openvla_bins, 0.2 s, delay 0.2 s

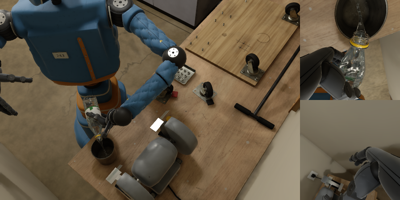R -435 -14 929, 91 40 15, -36 90 -24, 96, tips 17 -13 122, 29 106 124, 6 107 125, -18 107 121. L -244 76 1195, -87 -23 43, -31 -43 -85, 53, tips 16 -13 124, 27 -81 125, 6 -84 125, -16 -81 121. Camera 1189, -5 -51 -86

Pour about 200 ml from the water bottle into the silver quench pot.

128 128 128 128 128 128 255 128 128 128 128 128 128 128 128 128 128 128 128 128 127 127 130 128 128 102 128 128 128 128 128 128 128 128 128 128 128 128
